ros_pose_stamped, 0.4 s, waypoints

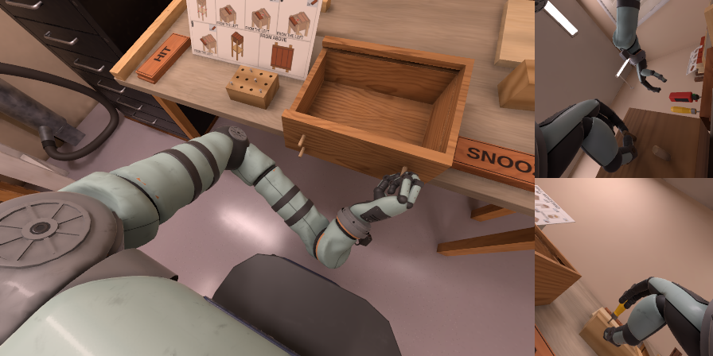R 568 -275 868, 68 19 -71, 68 17 71, 43, tips 13 12 105, 18 67 106, 4 67 105. L 452 -73 800, 100 -8 5, 8 50 -86, 0, tips 15 -28 90, 16 -45 92, 6 -38 53. Base. Head 27 50. Camera 221 34 1180, 30 29 -91, 43 -89 -15
right_pose: {position: {x: 0.5676, y: -0.2753, z: 0.8685}, orientation: {x: 0.565, y: 0.731, z: 0.306, w: 0.231}}
right_gripper: {position: 0.0426}
right_thumb: {thumb_x: 0.0129, thumb_y: 0.0116, thumb_z: 0.1046}
right_index: {index_x: 0.0177, index_y: 0.0665, index_z: 0.1056}
right_middle: {middle_x: 0.0040, middle_y: 0.0670, middle_z: 0.1055}
left_pose: {position: {x: 0.4517, y: -0.0726, z: 0.8000}, orientation: {x: -0.319, y: 0.613, z: -0.384, w: 0.613}}
left_gripper: {position: 0.0005}
left_thumb: {thumb_x: 0.0148, thumb_y: -0.0280, thumb_z: 0.0904}
left_index: {index_x: 0.0157, index_y: -0.0447, index_z: 0.0922}
left_middle: {middle_x: 0.0057, middle_y: -0.0375, middle_z: 0.0529}
base: {forward: 0.0000, left: 0.0000, turn_left: 0.000}
head: {pan: 0.471, tilt: 0.872}

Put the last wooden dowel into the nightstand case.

right_pose: {position: {x: 0.5678, y: -0.2752, z: 0.8683}, orientation: {x: 0.565, y: 0.731, z: 0.305, w: 0.231}}
right_gripper: {position: 0.0427}
right_thumb: {thumb_x: 0.0125, thumb_y: 0.0114, thumb_z: 0.1046}
right_index: {index_x: 0.0176, index_y: 0.0667, index_z: 0.1056}
left_pose: {position: {x: 0.4522, y: -0.0725, z: 0.7994}, orientation: {x: -0.319, y: 0.613, z: -0.384, w: 0.613}}
left_gripper: {position: 0.0110}
left_thumb: {thumb_x: 0.0147, thumb_y: -0.0214, thumb_z: 0.0904}
left_index: {index_x: 0.0146, index_y: -0.0547, index_z: 0.0912}
left_middle: {middle_x: 0.0057, middle_y: -0.0370, middle_z: 0.0562}
base: {forward: -0.0002, left: -0.0001, turn_left: 0.000}
head: {pan: 0.470, tilt: 0.871}
